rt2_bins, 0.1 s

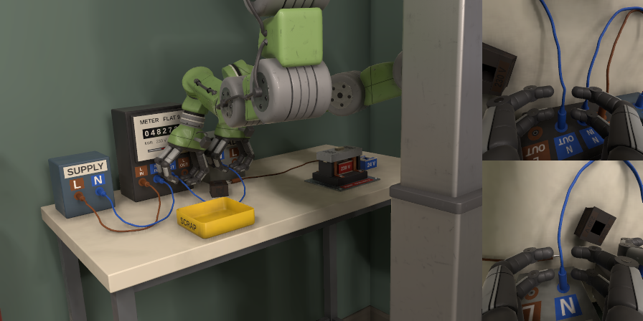R 564 22 890, 4 17 -98, 1 99 17, 23, tips 18 -20 130, 18 20 131, -18 20 131, -18 -20 130. L 566 173 889, 6 31 -95, -2 95 31, 24, tips 18 20 130, 18 -20 131, -18 -20 131, -18 20 131. Base. Camera -510 695 1218, 81 -54 -23, -57 -82 -6

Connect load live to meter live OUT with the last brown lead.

0 123 125 133 128 128 125 209 128 128 128 128 128 128 128 128 128 128 128 128 123 127 132 127 128 129 208 128 128 128 128 128 128 128 128 128 128 128 128 128 128 128
